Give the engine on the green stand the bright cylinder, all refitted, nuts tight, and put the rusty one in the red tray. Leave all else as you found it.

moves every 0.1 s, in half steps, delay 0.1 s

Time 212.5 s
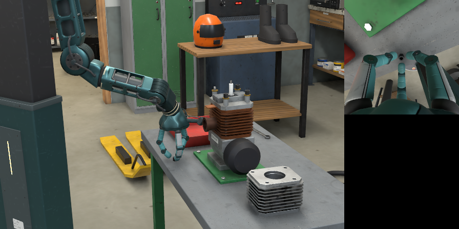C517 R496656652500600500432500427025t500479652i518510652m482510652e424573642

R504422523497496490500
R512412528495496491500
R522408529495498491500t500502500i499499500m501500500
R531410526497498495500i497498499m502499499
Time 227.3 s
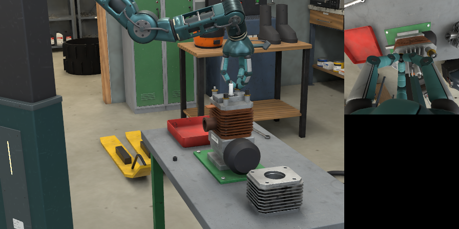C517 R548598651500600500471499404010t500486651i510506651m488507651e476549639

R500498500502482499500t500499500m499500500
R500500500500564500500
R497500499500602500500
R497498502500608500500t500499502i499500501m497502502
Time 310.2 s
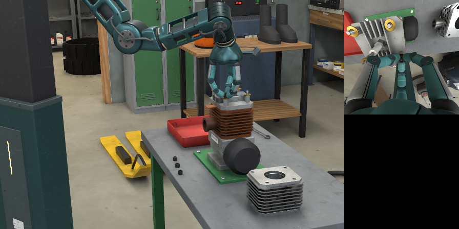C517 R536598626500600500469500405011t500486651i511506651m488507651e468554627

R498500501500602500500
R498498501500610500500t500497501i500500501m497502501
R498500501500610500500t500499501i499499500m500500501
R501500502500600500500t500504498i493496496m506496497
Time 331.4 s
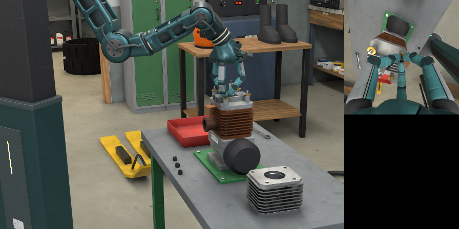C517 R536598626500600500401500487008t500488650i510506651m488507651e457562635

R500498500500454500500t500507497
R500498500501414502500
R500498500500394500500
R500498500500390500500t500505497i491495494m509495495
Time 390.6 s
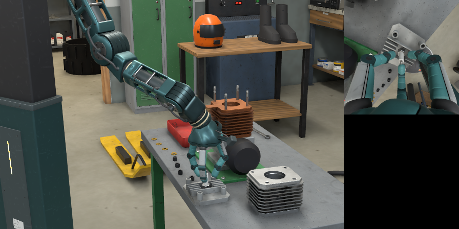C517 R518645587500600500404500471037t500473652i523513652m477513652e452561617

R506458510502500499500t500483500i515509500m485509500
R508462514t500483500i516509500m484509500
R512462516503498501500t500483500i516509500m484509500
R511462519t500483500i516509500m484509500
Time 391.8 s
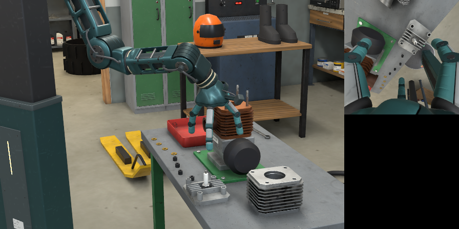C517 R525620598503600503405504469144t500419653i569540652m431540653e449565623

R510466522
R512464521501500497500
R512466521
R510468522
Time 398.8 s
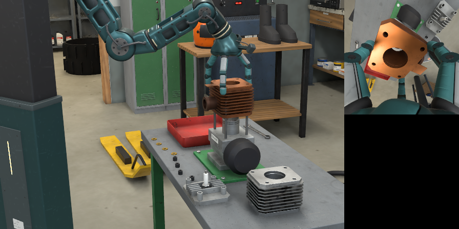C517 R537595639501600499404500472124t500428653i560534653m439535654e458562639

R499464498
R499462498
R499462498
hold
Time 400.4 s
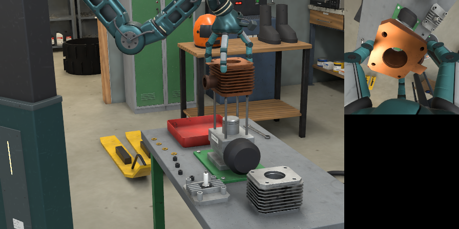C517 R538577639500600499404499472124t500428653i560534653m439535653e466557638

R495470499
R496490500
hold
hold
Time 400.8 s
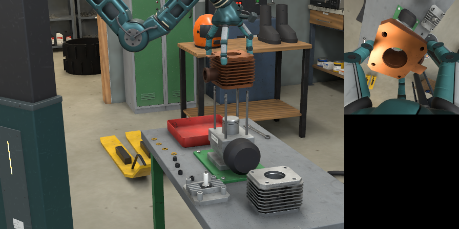C517 R538573639500600500404500472124t500427653i560534653m440535653e468555638

hold
hold
R493488500
R492486498
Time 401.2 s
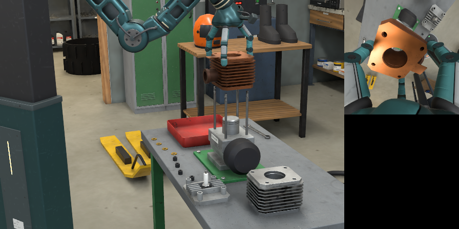C517 R538573639500600500404500472124t500427653i560534653m440535653e468556638

hold
hold
hold
R494484522501494497500
R490478546501488497500
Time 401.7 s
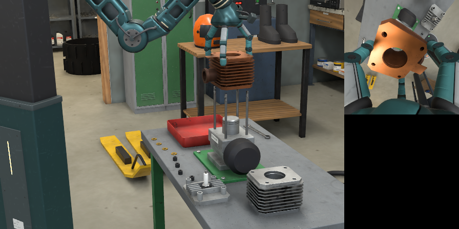C517 R537573639500600500404500472124t500427653i560534653m440535653e468556638

R485476569502484499500
R483478582500482500500
R482482587502480499500
R483490586501478497500
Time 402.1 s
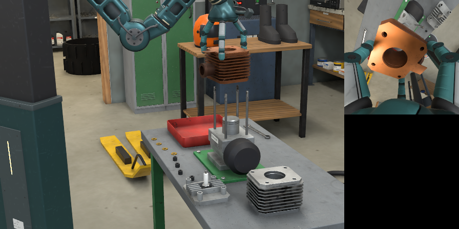C517 R535571652500600500408500462124t500427653i560534653m440535653e468556644

R481506583502480499500
R481518578502484499500
R482530573502486499500
R483538570501486497500
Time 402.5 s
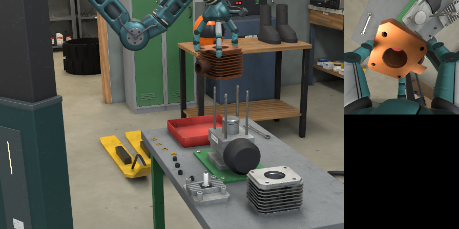C517 R532574671500600500414500449124t500427653i560534653m440535653e466557652

R483544566502488499500
R483548561502488499500
R485550557501490497500
R484554556502490499500
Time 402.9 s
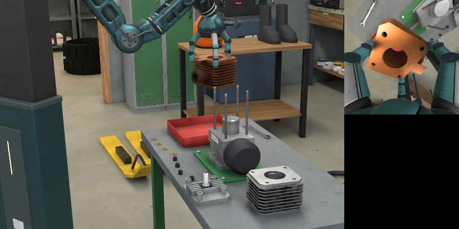C517 R529585686500600500420500440124t500427653i560534653m440535653e460560657

R483554554502490499500
R483556554502492499500
R483556554503492498500
R484556551502490496500
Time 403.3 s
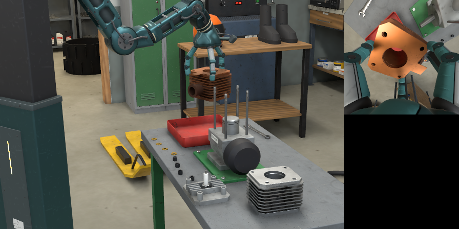C517 R526600698499600499424499435124t500427653i560534653m440535653e455562660

R484558549501490497500
R484556544502492499500
R488544535502494499500
R492530526502496499500
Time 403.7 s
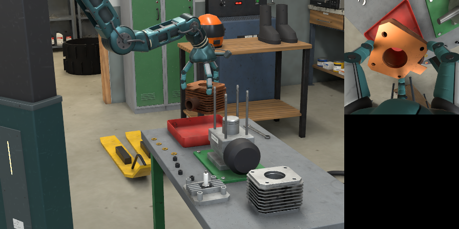C517 R523616709500600499429499430124t500427653i560534653m440535653e453562664

R498510513
hold
R499486498
hold
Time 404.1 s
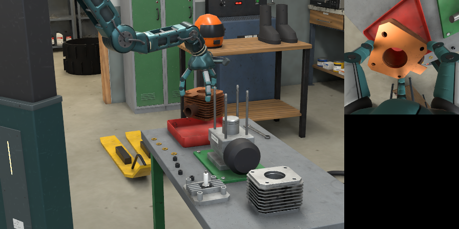C517 R522621713500600499430499428124t500427653i560534653m440535653e453561665

hold
hold
R498506497
R497524495
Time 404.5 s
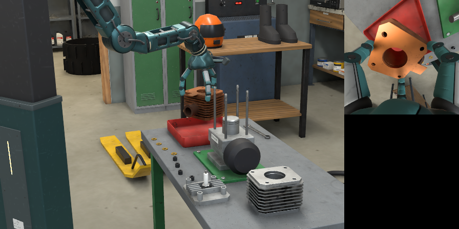C517 R522621713500600500430499428124t500427653i560534653m440535653e453561665

R496534493
R498534497
R499532498
R499530498
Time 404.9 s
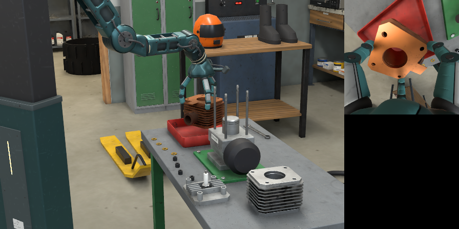C517 R521630712499600500430499428124t500427653i560534653m440535653e454561665

R500524500
R500518500
R500510500
R496514498t500537500i454473493m546473494
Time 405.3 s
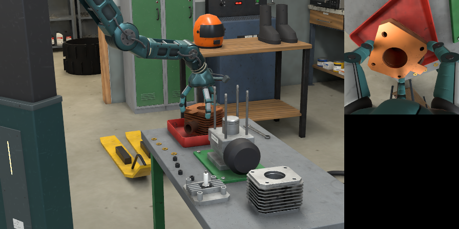C517 R522638712499600500430499428124t500427653i560534653m440535653e456559667

Rt500512502i484491502m516491502
R495504496t500499500i501500500m500500501
Rt500499500m499501500
Rt500499500i501501500m499501500
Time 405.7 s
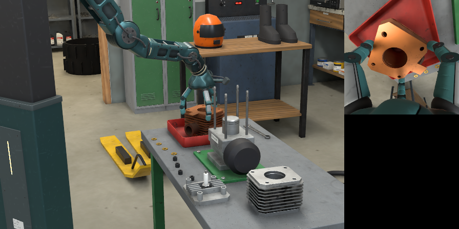C517 R522639712500600500430500428128t500426653i561535653m438536654e457558667

Rt500499500i501501500m499501500
Rt500495499i505503500m495503500
Rt500494500i506504500m493504500
Rt500496500m496502500
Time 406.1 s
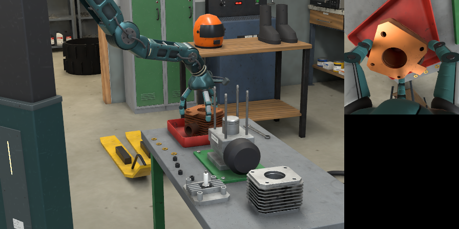C517 R522640712500600500430500428135t500422653i564537653m435537653e457559667

Rt500501500m499501499
Rt500502500
hold
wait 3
R503502501
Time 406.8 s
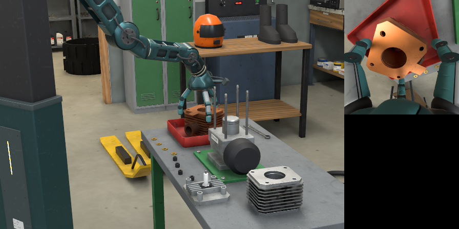C517 R521640712500600500430500428143t500420653i569540653m431540652e456559667

hold
hold
hold
R501478502i501501500
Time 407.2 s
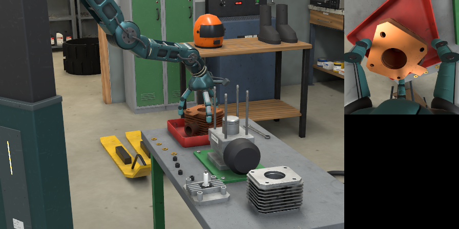C517 R522640712500600500430500428143t500420653i569540653m431540652e457559667

R502458499
R508446490
R518440480499502503500
R535430468499506503500
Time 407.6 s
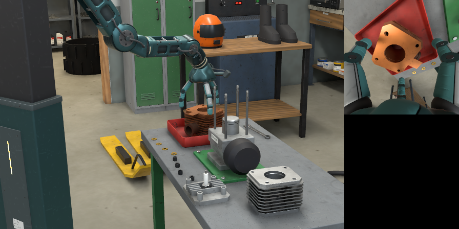C517 R523631711500600500430500428144t500420653i570540653m431540652e455560665

R546422457500510500500i499500500
R550420450500510500500
R549420448498508501500
R548420447498508501500
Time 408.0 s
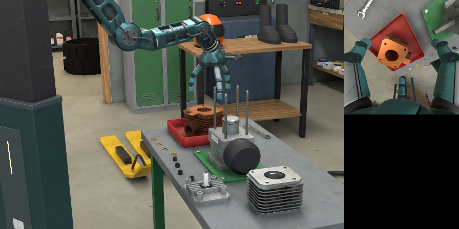C517 R533614701500600500426500433143t500420653i569540653m431540652e459559662

R548420447500510500500
R544424449500510500500
R543428451500508500500
R532442460500506500500
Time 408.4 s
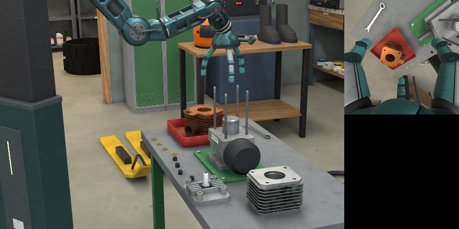C517 R543597690500600501421500439143t500420653i569540653m431540652e467555659

R523458472499504498500
R511478487
hold
hold
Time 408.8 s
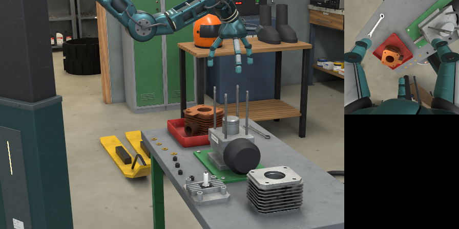C517 R547589684500600500420501441143t500420653i569540653m431540652e472551657

hold
R500502500
hold
hold
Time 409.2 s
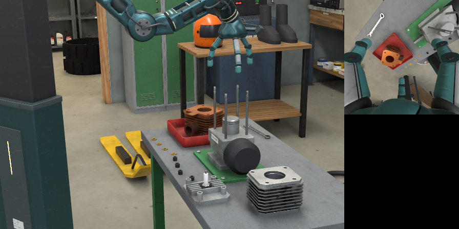C517 R547589685500600500420500441143t500420653i569540653m431540652e472551657

R500502500
hold
R500500500
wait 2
B500500498
B502500491
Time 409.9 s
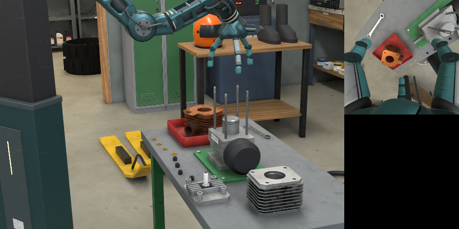C517 R547589684500600500420500441143t500420653i569540653m431540652e472551657

B505500480
R502500499500502500500 B507500469
B509500460
B511500451
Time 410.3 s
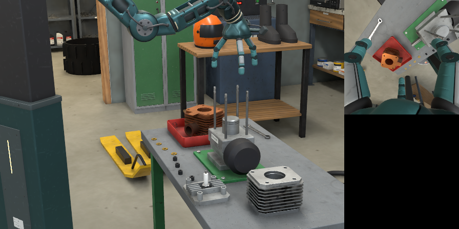C517 R551589678501600500416501445143t500420653i569540653m431540652e475551655

R501502497 B513499443
B514499436
B516499431
B517499427
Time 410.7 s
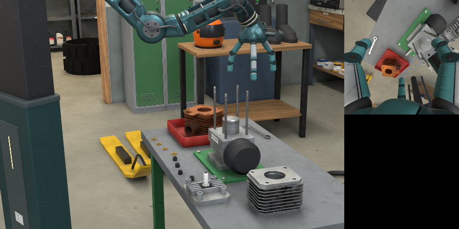C517 R561589657501600500408501461143t500420653i569540653m431540652e482551647

R502500499 B517499423
B517499421
B518499421
B518498421
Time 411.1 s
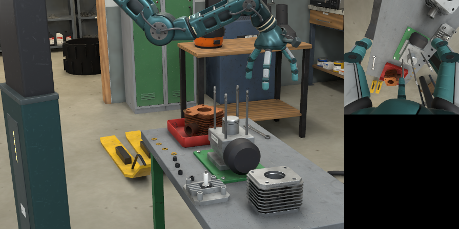C517 R570590626500600500402500483143t500420653i569540653m431540652e490551635

B518499423
B517499427
B515499432
B514499437
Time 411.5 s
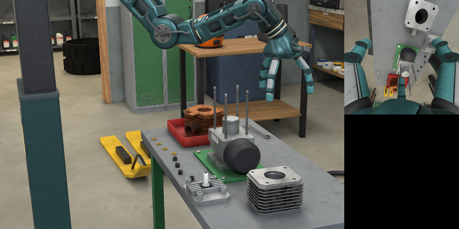C517 R570590594500600500400500506143t500420653i569540653m431540652e495551621

B512499446
R498498501 B510499454
B508499464
R499500503 B507499473
